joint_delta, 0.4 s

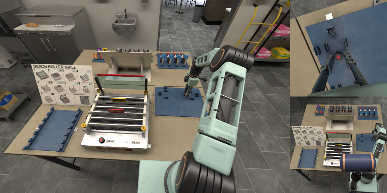R joints 23 62 15 68 -16 52 -96, 633 -158 26, 0 0 -100, -100 0 0, 38. Torso joints 443. Base. Head 3 50. Camera -3 139 717, 64 3 -76, 5 -100 0

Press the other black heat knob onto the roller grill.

R499500499499501500504480
